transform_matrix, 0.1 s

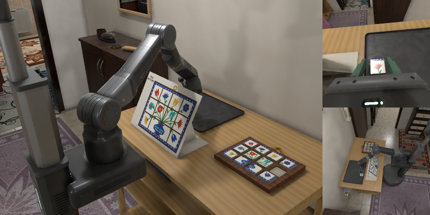R 649 303 56, 2 71 -70, 100 -1 1, 60. Base. Camera -317 -1002 854, 49 75 -45, 82 -57 -6
matrix: 0.000 1.000 0.017 0.649 0.703 -0.012 0.711 0.303 0.711 0.012 -0.703 0.056; gripper: 0.060
base: 0.000 0.000 0.000

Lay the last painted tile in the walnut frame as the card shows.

matrix: 0.010 1.000 0.016 0.648 0.700 -0.019 0.714 0.303 0.714 0.004 -0.700 0.054
